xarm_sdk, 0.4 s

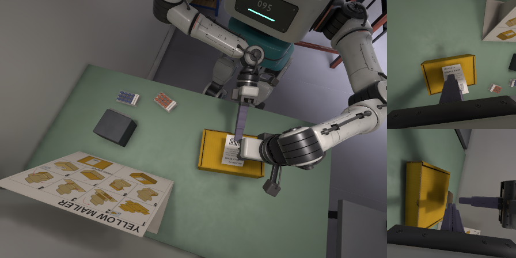R 521 158 907, 78 38 -50, 45 22 86, 0. L 572 201 916, -2 -20 -98, 44 -88 17, 0. Base. Camera 758 141 1501, -28 -20 -94, -57 82 0
right.set_servo_cartesian([521.4, 158.1, 907.0, 120.1, 0.0, 116.2])
right.set_gripper_position(0)
left.set_servo_cartesian([572.1, 201.0, 915.7, 169.9, 6.0, 25.8])
left.set_gripper_position(0)
base.move(0.0, 0.0, 0.0)

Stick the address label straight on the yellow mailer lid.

right.set_servo_cartesian([518.0, 154.1, 882.1, 120.1, 0.0, 116.7])
left.set_servo_cartesian([576.3, 188.9, 896.8, 169.9, 6.0, 25.7])
base.move(0.1, 0.2, 0.0)
